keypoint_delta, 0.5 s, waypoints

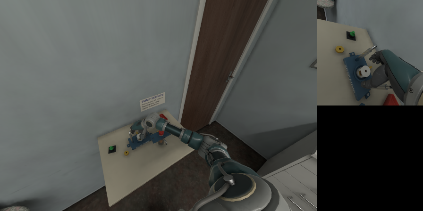R -140 643 431, -1 100 7, -94 -3 34, 78, tips 15 0 125, 21 94 126, 4 93 126, -12 94 122, -28 95 107. Base. Camera 1622, 0 66 76, 100 0 0

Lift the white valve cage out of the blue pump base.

R500518501480500507519501493t500509500i500491500m500489500r500489500l501490502 B500500500
